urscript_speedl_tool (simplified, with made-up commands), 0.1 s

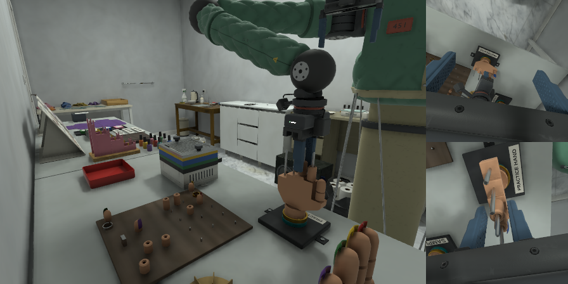R 209 195 496, 0 100 0, 79 0 61, 30. L 355 -94 648, 0 100 0, 75 0 -66, 110. Base. Camera 1167, 0 27 96, 100 2 0

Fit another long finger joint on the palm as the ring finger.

right: speedl(in_tool([0.001, 0.003, -0.086, 0.00, 0.00, 0.00]), a=5)
right: rq_move(186)
left: speedl(in_tool([0.000, 0.000, 0.000, 0.00, 0.00, 0.00]), a=5)
left: rq_move(0)
set_base([0.000, 0.000, 0.00])
